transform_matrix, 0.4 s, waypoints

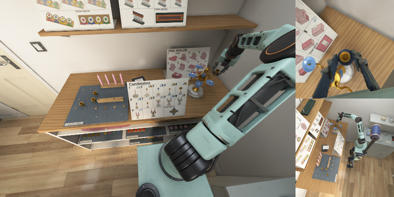R 558 -481 245, 35 -27 -90, -67 -74 -3, 45. Base. Head -7 53. Camera -6 127 715, 60 -7 -80, -11 -99 0
matrix: 0.654 -0.672 0.348 0.558 -0.614 -0.740 -0.275 -0.481 0.442 -0.034 -0.896 0.245; gripper: 0.045
base: 0.000 0.000 0.000
head: -0.115 0.922

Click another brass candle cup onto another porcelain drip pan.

matrix: 0.717 -0.584 0.381 0.546 -0.535 -0.811 -0.238 -0.425 0.448 -0.033 -0.894 0.332; gripper: 0.051
